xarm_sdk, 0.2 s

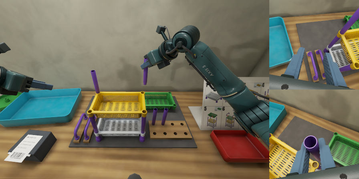R 595 -50 1136, 58 48 -66, 64 -77 0, 19. L 476 343 1108, 67 -30 -68, -42 -91 0, 37. Base. Head 0 36. Camera 117 1 1352, 81 0 -59, 0 -100 0
right.set_servo_cartesian([595.0, -49.6, 1136.4, 179.8, -48.7, 39.9])
right.set_gripper_position(145)
left.set_servo_cartesian([476.4, 343.0, 1107.7, -179.7, -47.3, -24.9])
left.set_gripper_position(284)
base.move(0.0, 0.0, 0.0)
head.move(0.0, 36.2)

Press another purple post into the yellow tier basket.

right.set_servo_cartesian([598.0, -43.6, 1131.3, 179.9, -49.1, 39.9])
right.set_gripper_position(75)
left.set_servo_cartesian([476.2, 342.5, 1108.0, -179.7, -47.3, -24.9])
base.move(-0.1, -0.1, 0.0)
head.move(0.1, 36.2)
